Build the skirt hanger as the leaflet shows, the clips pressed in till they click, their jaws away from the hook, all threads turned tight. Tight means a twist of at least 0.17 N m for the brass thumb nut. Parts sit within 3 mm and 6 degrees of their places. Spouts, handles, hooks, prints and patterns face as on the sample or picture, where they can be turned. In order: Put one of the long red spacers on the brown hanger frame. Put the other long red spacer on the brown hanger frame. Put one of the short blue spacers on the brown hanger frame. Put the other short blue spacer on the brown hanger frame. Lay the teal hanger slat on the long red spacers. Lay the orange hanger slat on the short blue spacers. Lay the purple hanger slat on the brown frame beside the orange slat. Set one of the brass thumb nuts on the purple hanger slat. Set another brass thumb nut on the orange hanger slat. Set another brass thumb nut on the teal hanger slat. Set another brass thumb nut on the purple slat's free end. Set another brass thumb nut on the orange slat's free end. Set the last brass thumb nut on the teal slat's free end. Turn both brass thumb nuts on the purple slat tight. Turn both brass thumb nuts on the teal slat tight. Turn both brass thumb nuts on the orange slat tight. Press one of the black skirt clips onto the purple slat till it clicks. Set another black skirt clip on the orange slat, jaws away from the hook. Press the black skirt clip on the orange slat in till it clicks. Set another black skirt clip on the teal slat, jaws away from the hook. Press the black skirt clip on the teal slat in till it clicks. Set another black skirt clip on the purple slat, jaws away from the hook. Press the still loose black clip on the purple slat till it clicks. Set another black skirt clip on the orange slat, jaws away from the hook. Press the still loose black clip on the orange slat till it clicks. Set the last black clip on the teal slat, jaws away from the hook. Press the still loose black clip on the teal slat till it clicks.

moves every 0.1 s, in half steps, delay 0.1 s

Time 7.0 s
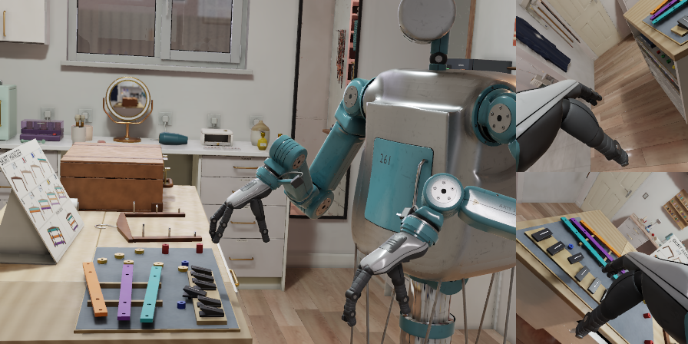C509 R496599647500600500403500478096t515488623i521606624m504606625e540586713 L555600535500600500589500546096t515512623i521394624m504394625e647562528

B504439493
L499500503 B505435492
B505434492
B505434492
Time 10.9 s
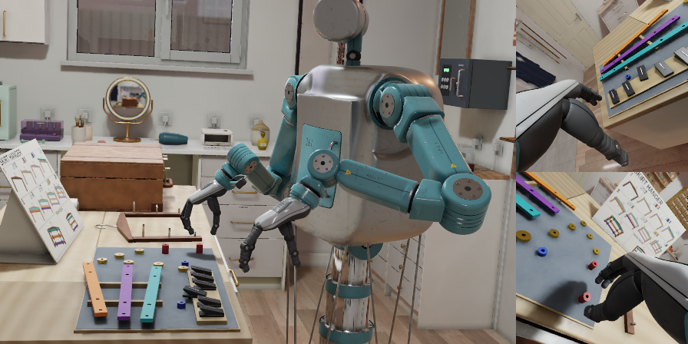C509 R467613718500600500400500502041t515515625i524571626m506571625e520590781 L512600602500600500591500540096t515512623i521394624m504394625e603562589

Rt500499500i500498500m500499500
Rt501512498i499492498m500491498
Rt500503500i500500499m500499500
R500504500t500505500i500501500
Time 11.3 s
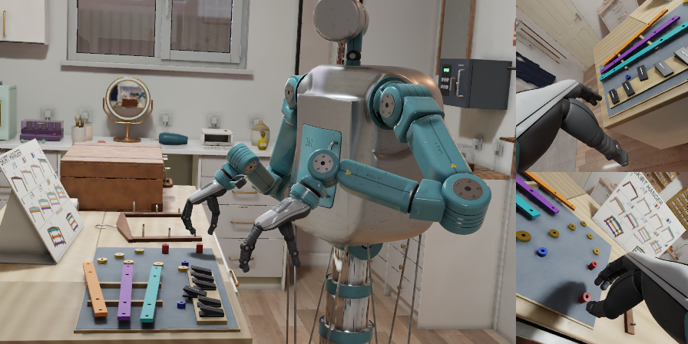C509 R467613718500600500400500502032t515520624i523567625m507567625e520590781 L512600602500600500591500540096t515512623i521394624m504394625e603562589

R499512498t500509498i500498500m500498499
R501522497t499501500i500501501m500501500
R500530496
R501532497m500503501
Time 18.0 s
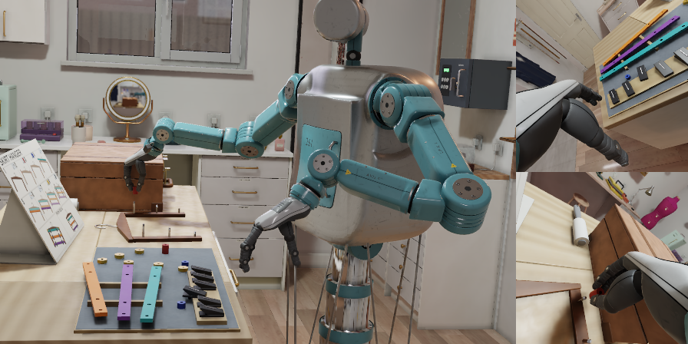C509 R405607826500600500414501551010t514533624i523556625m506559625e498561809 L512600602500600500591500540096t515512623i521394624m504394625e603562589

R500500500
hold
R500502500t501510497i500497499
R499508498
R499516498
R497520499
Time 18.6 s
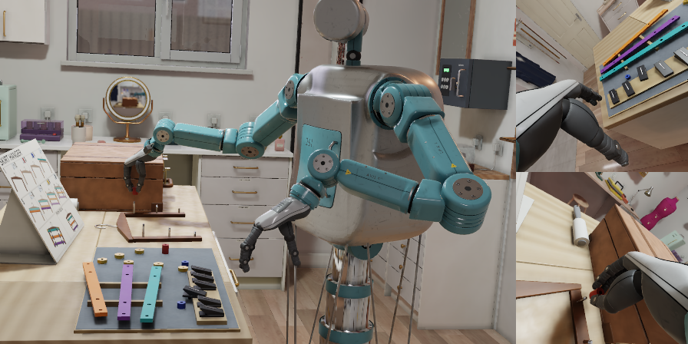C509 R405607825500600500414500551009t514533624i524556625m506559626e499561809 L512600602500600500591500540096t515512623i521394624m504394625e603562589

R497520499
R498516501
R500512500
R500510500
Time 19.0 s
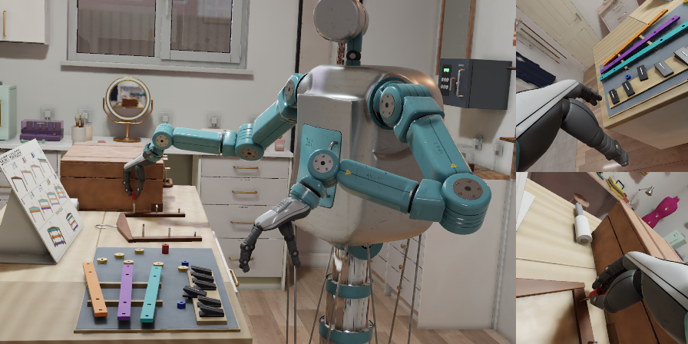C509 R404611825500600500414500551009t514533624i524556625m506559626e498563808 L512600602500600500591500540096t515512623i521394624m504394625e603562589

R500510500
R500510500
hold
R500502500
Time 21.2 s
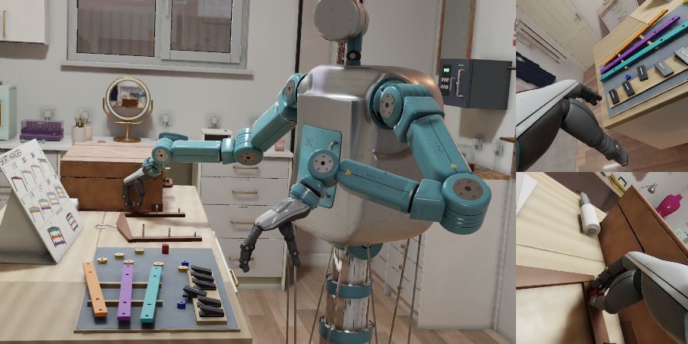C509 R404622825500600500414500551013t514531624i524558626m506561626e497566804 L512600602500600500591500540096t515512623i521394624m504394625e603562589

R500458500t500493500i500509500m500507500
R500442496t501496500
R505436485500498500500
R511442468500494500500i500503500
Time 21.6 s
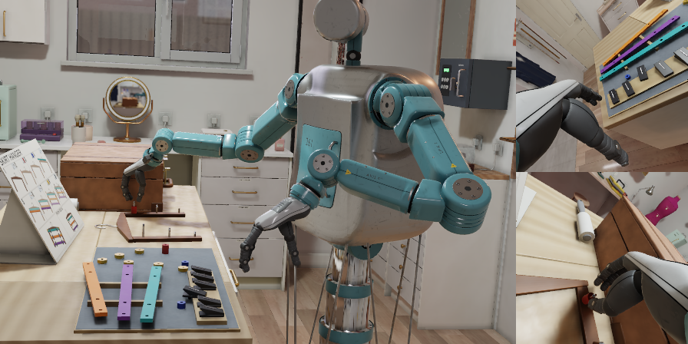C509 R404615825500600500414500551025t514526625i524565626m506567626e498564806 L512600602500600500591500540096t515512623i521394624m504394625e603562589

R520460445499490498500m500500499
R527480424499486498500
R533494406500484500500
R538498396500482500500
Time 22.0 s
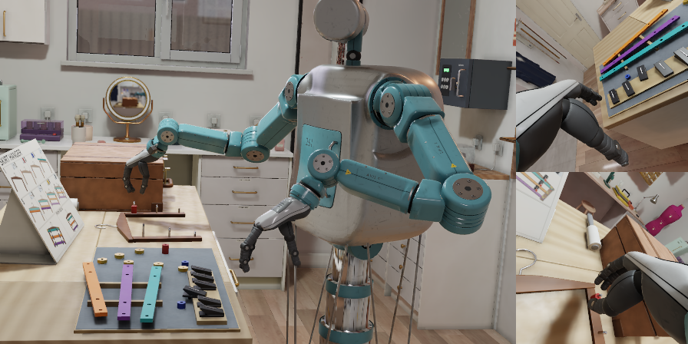C509 R409606812500600500410500544027t515526624i524568626m506568625e502564809 L512600602500600500591500540096t515512623i521394624m504394625e603562589

R539500393499480498500e525518497
R539500393499480498500e518514496
R538502392499480498500
R538502392497480499500
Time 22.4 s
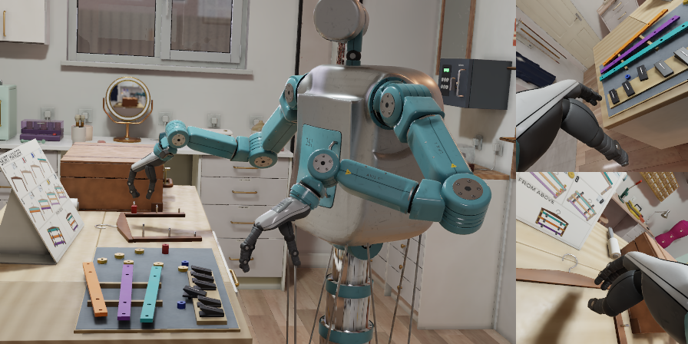C509 R416606793500600501406500533027t515526624i524568626m506568625e508568808 L512600602500600500591500540096t515512623i521394624m504394625e603562589

R538500392498480501500
R538500392500480500500
R538500392500482500500
R538500392499482498500
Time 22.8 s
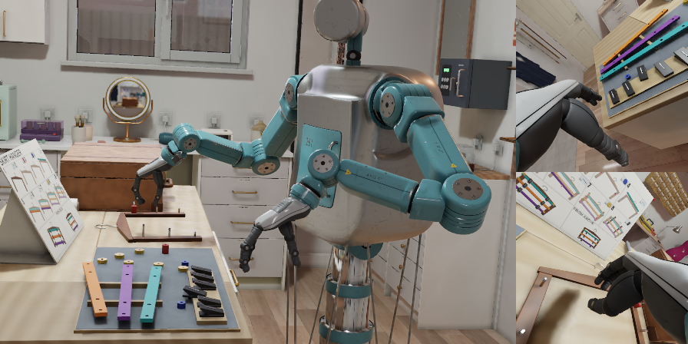C509 R424606770500600501402499519027t515526624i524568626m506568625e509573804 L512600602500600500591500540096t515512623i521394624m504394625e603562589

R538500392499480498500
R539500393497480499500
R539500393498480501500
R538500392500480500500
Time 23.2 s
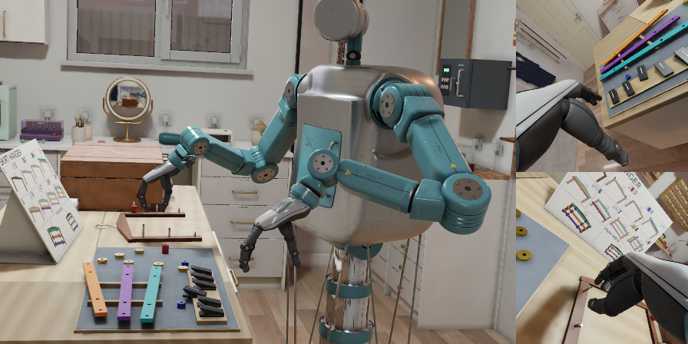C509 R432606747500600500400500506027t515526624i524568626m506568625e507578796 L512600602500600500591500540096t515512623i521394624m504394625e603562589

R538500392500480500500e480520446
R538500396499482498500e481518445
R533502411499484498500
R528506426500486500500
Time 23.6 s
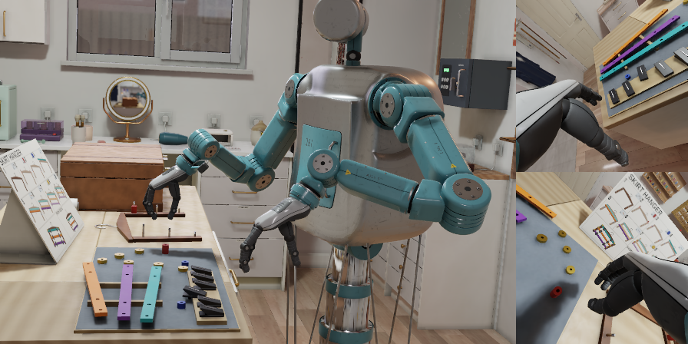C509 R441606723500600500400500491027t515526624i524568626m506568625e503583784 L512600602500600500591500540096t515512623i521394624m504394625e603562589

R519522448500490500500
R511534468
R506534487497498499500
R503526497
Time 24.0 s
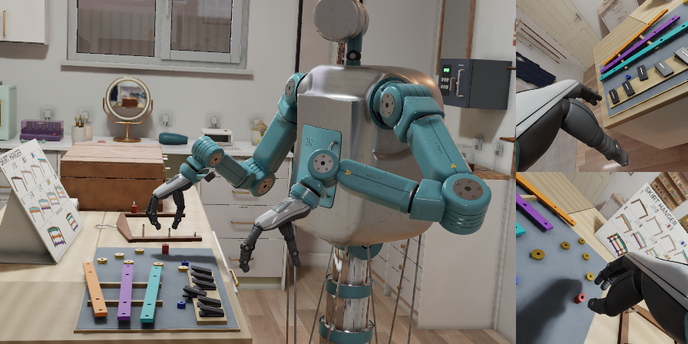C509 R445611713500600501401500485027t515526624i524568626m506568625e503585777 L512600602500600500591500540096t515512623i521394624m504394625e603562589

R500514500
R498506501
hold
hold
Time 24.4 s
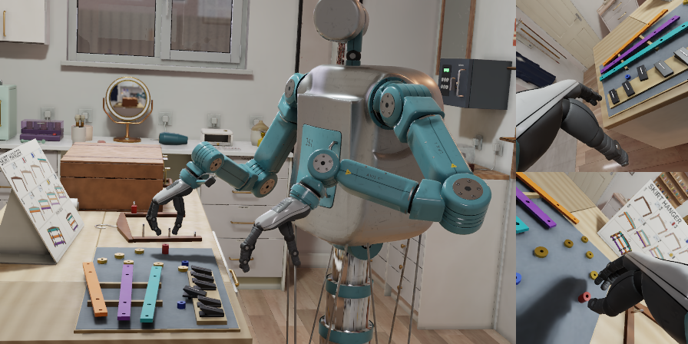C509 R445613713500600500401500484027t515526624i524568626m506568625e505586777 L512600602500600500591500540096t515512623i521394624m504394625e603562589

hold
R500508500
R501516497
R500526496
R500530496
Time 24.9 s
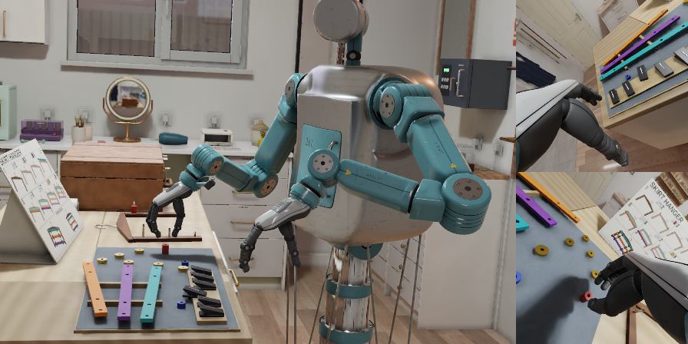C509 R445615713500600500401500484027t515526625i524568626m506568625e505586777 L512600602500600500591500540096t515512623i521394624m504394625e603562589

R501532497
R502530499
R500526500
R500518500
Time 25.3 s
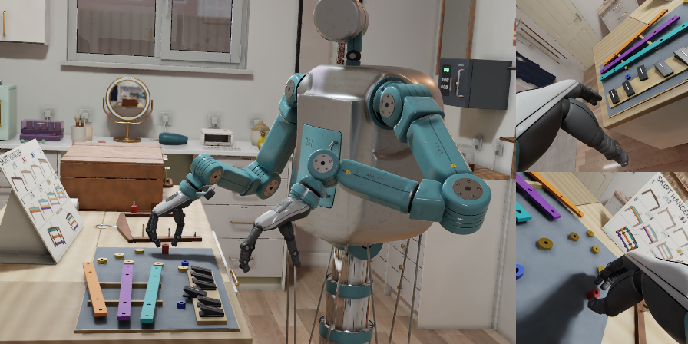C509 R445622712500600500401500484027t515526625i524568626m506568625e507587777 L512600602500600500591500540096t515512623i521394624m504394625e603562589

R500510500
hold
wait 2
Rt500506500i500494500m500496500
hold
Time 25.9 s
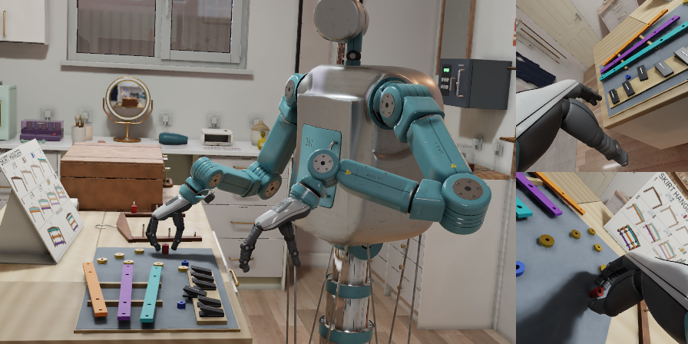C509 R445624712500600500401500484027t515526624i524568626m506568625e508587777 L512600602500600500591500540096t515512623i521394624m504394625e603562589

Ri500494500m500496500
Rt500505500i500494500m500496500
Rt500504500i500494500m500496500
Rt500505500m500496500
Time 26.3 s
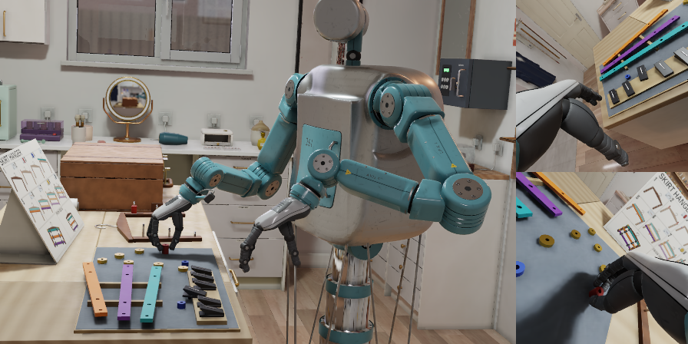C509 R445624712500600500401500484015t515532625i524561626m506563625e508587777 L512600602500600500591500540096t515512623i521394624m504394625e603562589

Rt500500499i500498499m500495500
Rt500503499i499497499m501500500
Rt501507498i499496499m500499499
Rt501510498i499495499m500499499
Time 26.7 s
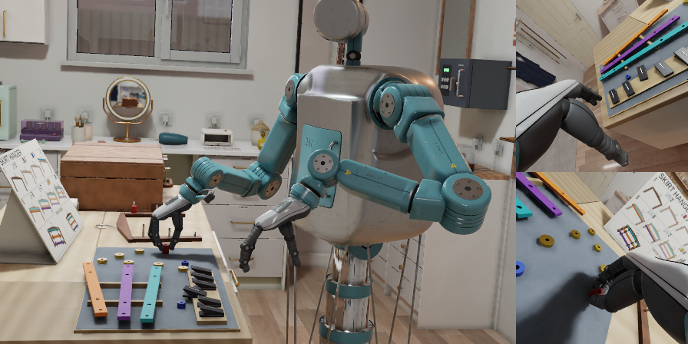C509 R445624712500600500401500484011t515533625i524558626m506560626e508587777 L512600602500600500591500540096t515512623i521394624m504394625e603562589

R500496500m500497499
R500488500
R500474500m500496498
R500460500
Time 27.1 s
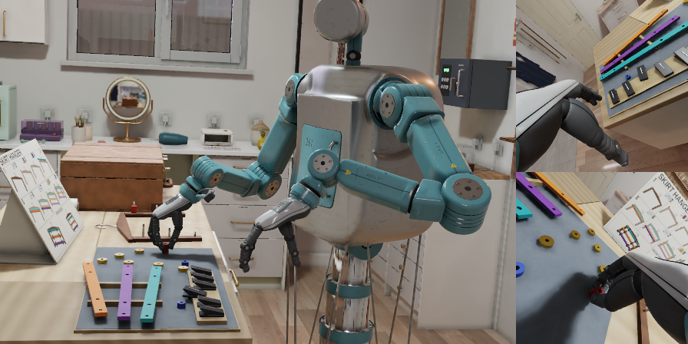C509 R445623712500600500401500484009t515535625i524558626m507561625e508587777 L512600602500600500591500540096t515512623i521394624m504394625e603562589

R500458500i499494498
R500468500
R500480500t501509497
hold
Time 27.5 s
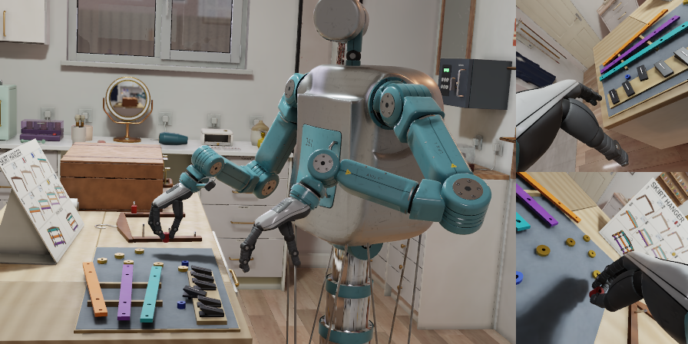C509 R445615712500600500401500484009t515534625i524557626m506560625e506586777 L512600602500600500591500540096t515512623i521394624m504394625e603562589

hold
hold
R500492500e491496504
R498482501
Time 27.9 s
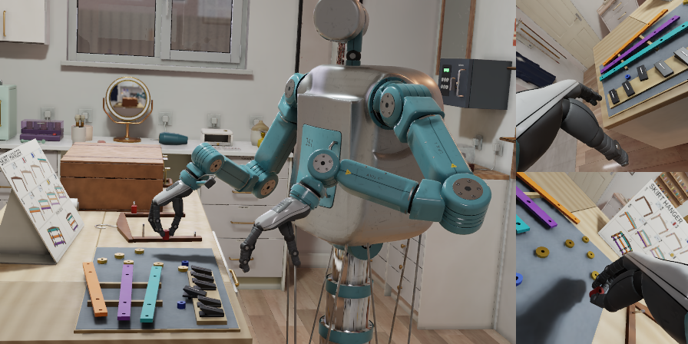C509 R445614712500600500401500485009t515535624i525557626m506560625e505586777 L512600602500600500591500540096t515512623i521394624m504394625e603562589

R496468506
R491462516
R482466532
R473478548
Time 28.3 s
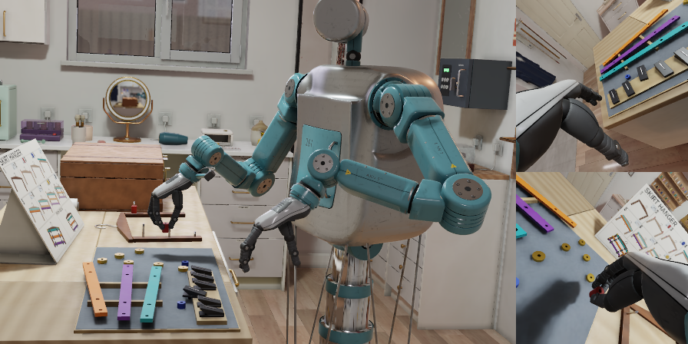C509 R445609713500600500401500484009t515535624i525557626m506560625e502585777 L512600602500600500591500540096t515512623i521394624m504394625e603562589

R461488568
R454492581
R448494590
R449494592t502509497
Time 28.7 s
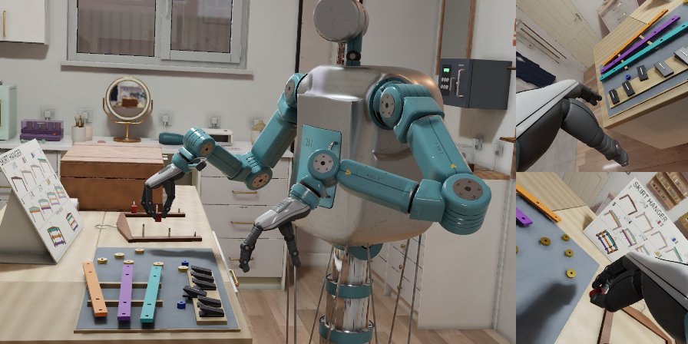C509 R438605724500600500401500484009t515535624i525557626m506560625e501581786 L512600602500600500591500540096t515512623i521394624m504394625e603562589

R453494584t502511497i498494498m499496498
R460496570501500502500
R470502552
R479508536
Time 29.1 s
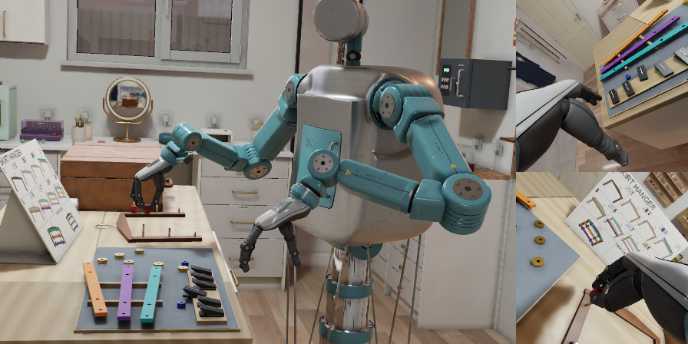C509 R427604744500600500401500484009t515535624i524557626m506560625e502575797 L512600602500600500591500540096t515512623i521394624m504394625e603562589

R488514519
R496518508
hold
hold
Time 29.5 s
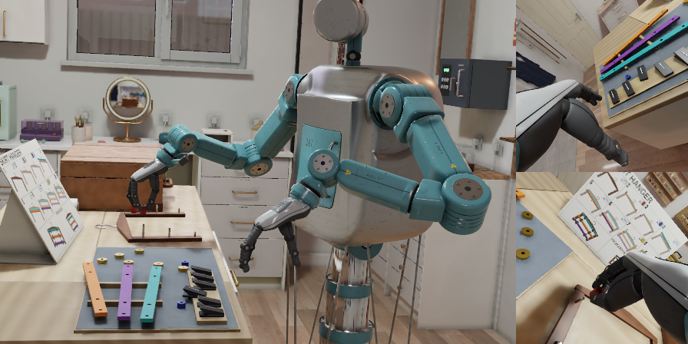C509 R424606749500600500401500484008t515535624i524557626m506560625e502574799 L512600602500600500591500540096t515512623i521394624m504394625e603562589

R499500498
hold
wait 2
R502506499
R501512497497500499500
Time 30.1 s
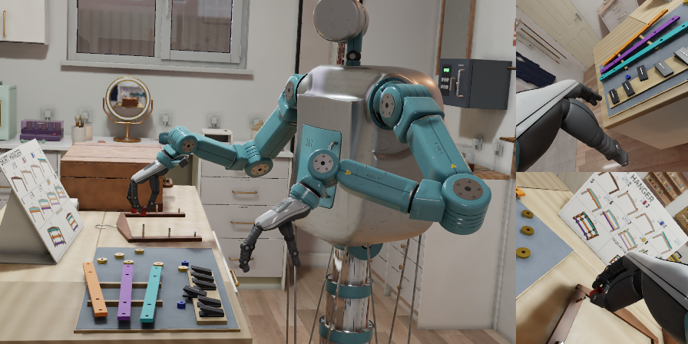C509 R424607749500600500401500484008t515535624i524557626m506560625e503574799 L512600602500600500591500540096t515512623i521394624m504394625e603562589

R503520497496500500500
R503522497494500500500
R502520499
R502514499498500501500
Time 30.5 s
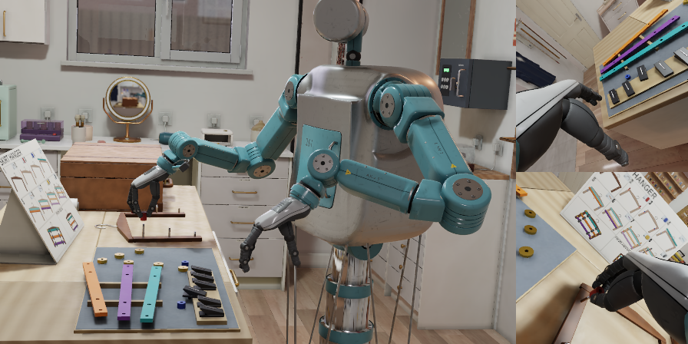C509 R425611748500600497401500484008t515535624i524557626m506560625e504575799 L512600602500600500591500540096t515512623i521394624m504394625e603562589

R500510500
R500510500
R500510500
R500508500
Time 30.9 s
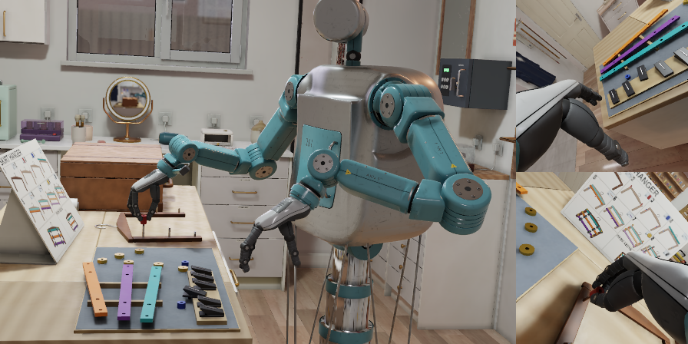C509 R425613748500600496401499484008t515535624i524557626m506560625e505576798 L512600602500600500591500540096t515512623i521394624m504394625e603562589

R500504500
hold
hold
R500510500
R500520500
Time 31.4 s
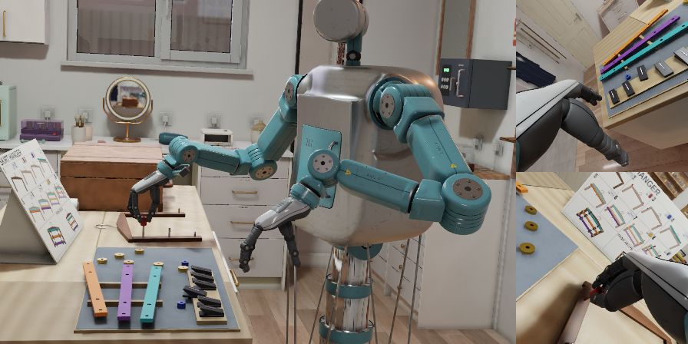C509 R425614748500600496401499484008t515535624i524557626m506560625e506576798 L512600602500600500591500540096t515512623i521394624m504394625e603562589

R500530500t501510497i499493497m501497499
R500534500
R502532499
R502526499
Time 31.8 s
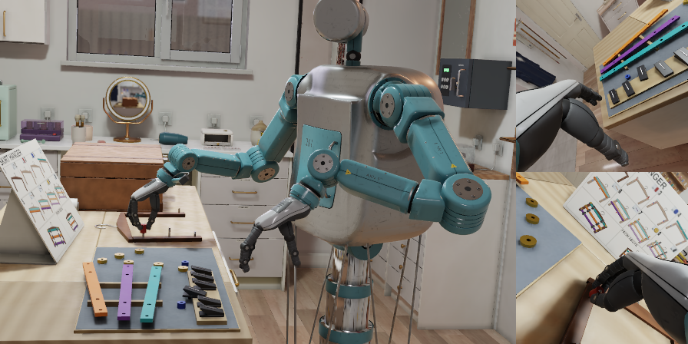C509 R425619748500600496401499484008t515535624i524557625m506560625e507578797 L512600602500600500591500540096t515512623i521394624m504394625e603562589

R500514500
hold
hold
R500500500t501508498i498495499
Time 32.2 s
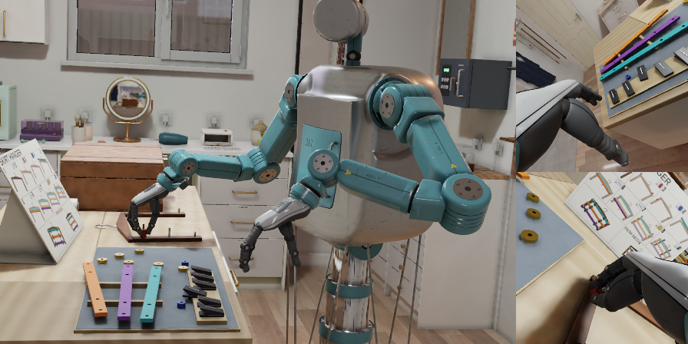C509 R425623748500600496401499484008t515535624i525557625m507560625e508578796 L512600602500600500591500540096t515512623i521394624m504394625e603562589

R500502500t500503500i499498500m500499500
Rt500499500i500501500m500501500
R500498500t500499500m500502500
R500492500t500498499i500502499
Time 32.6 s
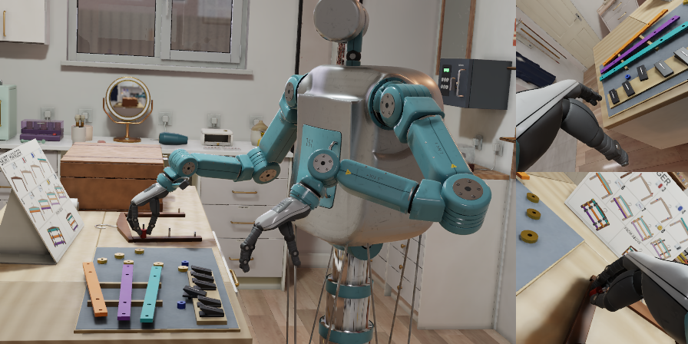C509 R425623748500600496401499484010t515534625i524558626m507561625e508578796 L512600602500600500591500540096t515512623i521394624m504394625e603562589

R498480501t500498500i500502500m500503500
R500462500t500494500i500508500m500506500e490486512
R501448497t500493500i500509500m500507500
R507442489m500504500
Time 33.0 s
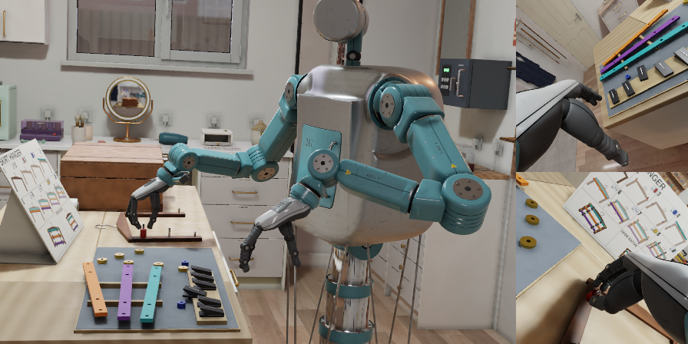C509 R425617748500600496401499484020t515530625i525563626m507566625e507577798 L512600602500600500591500540096t515512623i521394624m504394625e603562589

R511442479500498500500t501498500m500501500
R522454462500496500500i499501500
R533472445500496500500
R543488426502494499500
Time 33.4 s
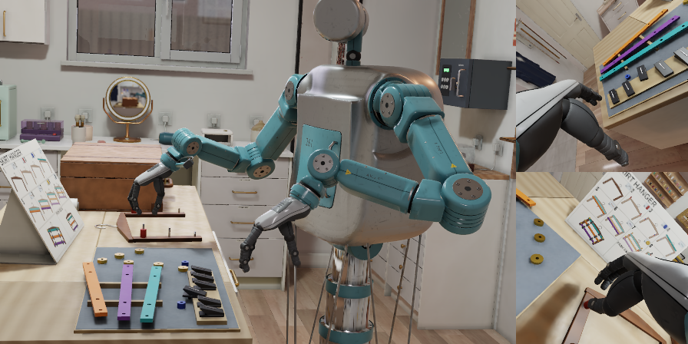C509 R427607743499600496401499483027t515526625i524568625m507568625e504575798 L512600602500600500591500540096t515512623i521394624m504394625e603562589

R547496414502492499500
R551500408502492499500
R553500408502492499500
R555500407502492499500
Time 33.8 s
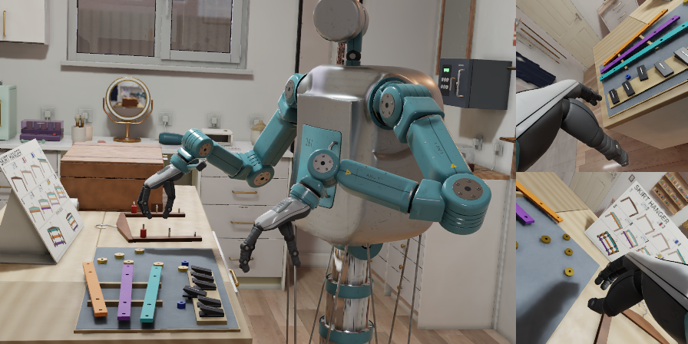C509 R438606724500600498402499478027t515526625i524568625m507568625e503580789 L512600602500600500591500540096t515512623i521394624m504394625e603562589

R555500407500492500500
R553500408500494500500
R553500408502494499500
R552500410502492499500
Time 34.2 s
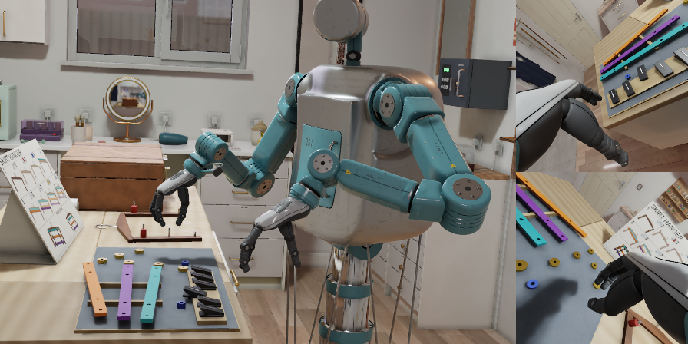C509 R449606705500600499404499473027t515526625i524568625m507568625e503586775 L512600602500600500591500540096t515512623i521394624m504394625e603562589

R547502416502492499500e498508437
R539510432502494499500
R530518448500496500500
R520532467
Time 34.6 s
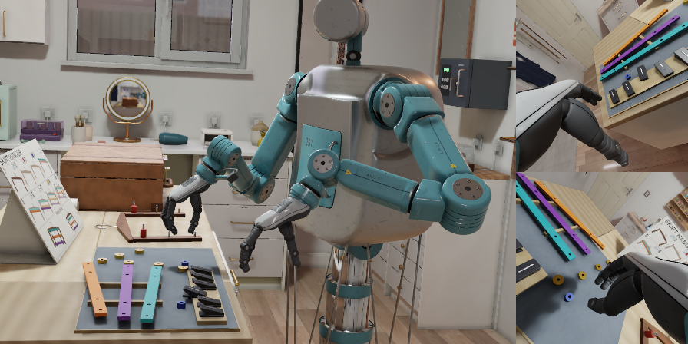C509 R459607689500600500405500468027t515526625i524568625m507568625e503588762 L512600602500600500591500540096t515512623i521394624m504394625e603562589

R511542483
R506538493
R502526499
R500512500
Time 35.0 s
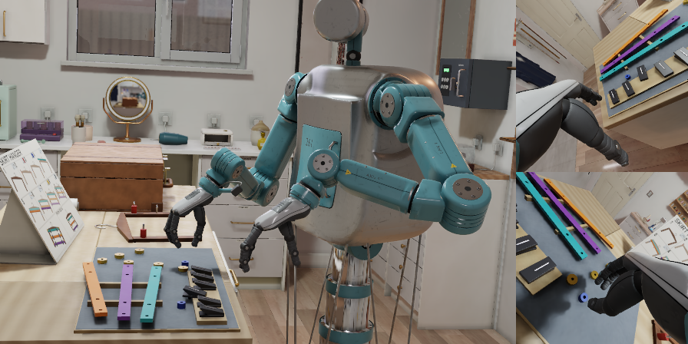C509 R461614686500600500405500468027t515526625i524568625m507568625e506589759 L512600602500600500591500540096t515512623i521394624m504394625e603562589

hold
hold
hold
R499508498
R499516498
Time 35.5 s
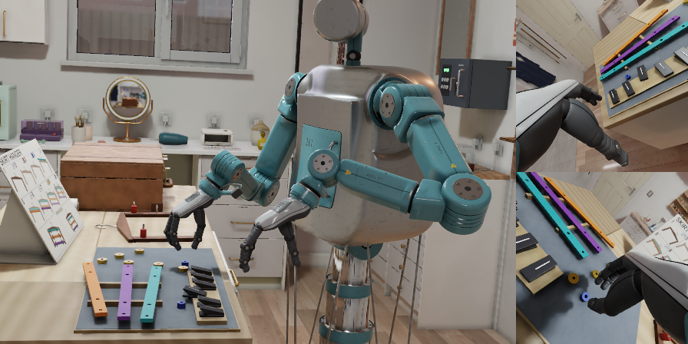C509 R461615686500600500405500468027t515526625i524568625m507568625e507589760 L512600602500600500591500540096t515512623i521394624m504394625e603562589

R500526496
R500532496
R501534497
R500530500
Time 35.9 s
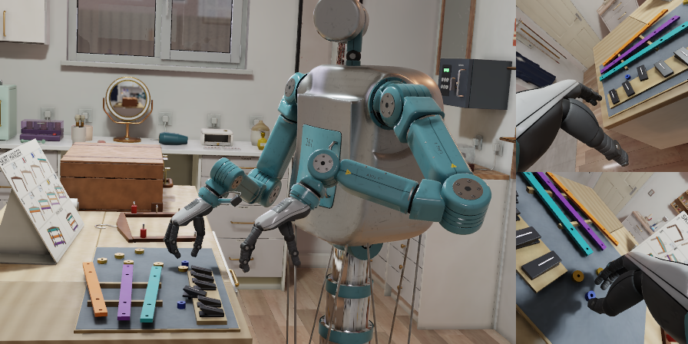C509 R461621685500600500405500468027t515526625i524568625m507568625e508590760 L512600602500600500591500540096t515512623i521394624m504394625e603562589

R500524500
R500518500
R500510500
hold
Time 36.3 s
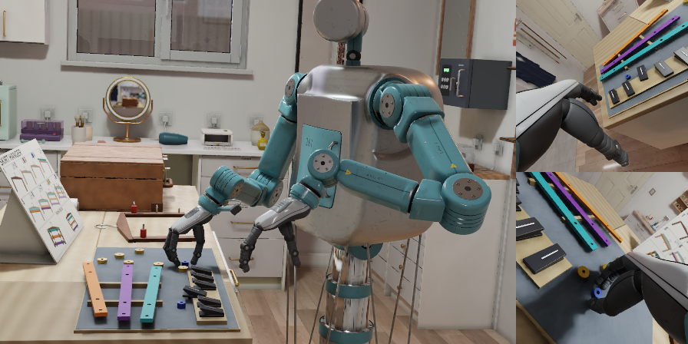C509 R461625685500600500405500468027t515526625i524568625m507568625e509590761 L512600602500600500591500540096t515512623i521394624m504394625e603562589

hold
Rt500503500i500498500m500498500
Rt500506500i500495500m500496500
Rm500496500
Rt500505500i500495500m500496500
Rt500505500i500495500m500496500
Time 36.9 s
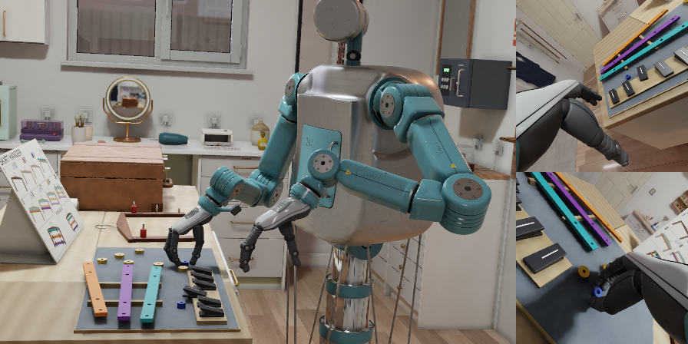C509 R461626685500600500405500468021t515529625i524565625m507566625e509590761 L512600602500600500591500540096t515512623i521394624m504394625e603562589

Rt500505500i500495500m500495500
Rt500505499i500495500m500495500
Rt500502499i500498500m499500500
Rt500506498i500499499m500499499
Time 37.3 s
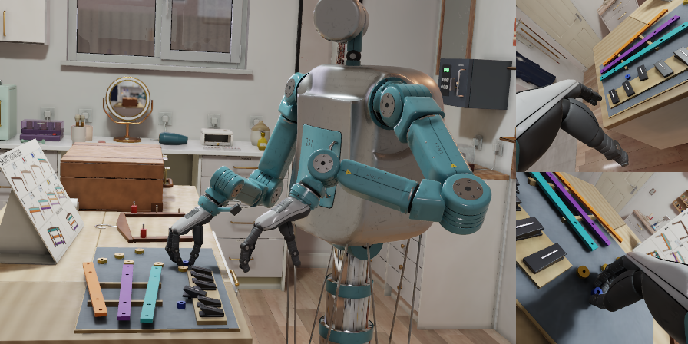C509 R461626685500600500405500468012t516533625i524559626m507561625e509590761 L512600602500600500591500540096t515512623i521394624m504394625e603562589

Rt500510497i499497498m500497498
R500500500t500509498
R500492500
R500482500t501507498
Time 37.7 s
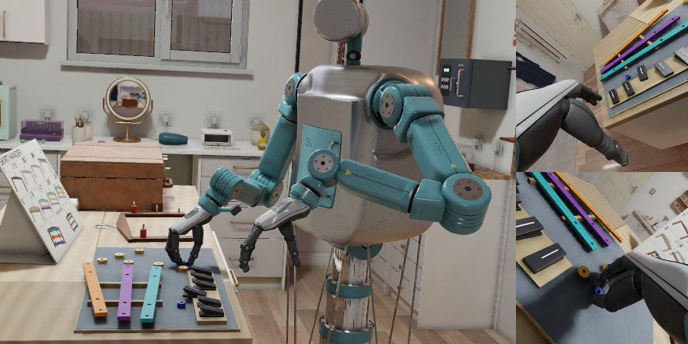C509 R461626685500600500405500468010t515535624i524559625m507561625e509590761 L512600602500600500591500540096t515512623i521394624m504394625e603562589

R499466498
R500456500
R500460500
R500474500e486494497
